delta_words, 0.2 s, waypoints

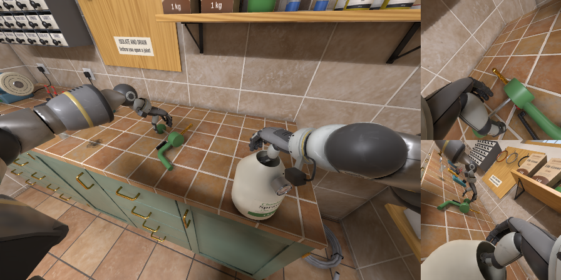R 126 265 266, -14 95 29, -41 -33 85, 22, tips 12 23 105, 18 57 105, 3 57 105, -10 57 102, -23 59 91. L -211 360 524, 0 100 0, -68 0 -73, 53, tips 12 -7 104, 18 -72 105, 3 -72 105, -10 -72 102, -23 -73 92. Camera 442, 0 64 77, 100 0 0

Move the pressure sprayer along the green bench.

R right 1 cw 1 close 8t500505500i500496500m500495500r500495500l500495500 L up 1 close 1t501500500i500500500m500500500r500499500l499499500
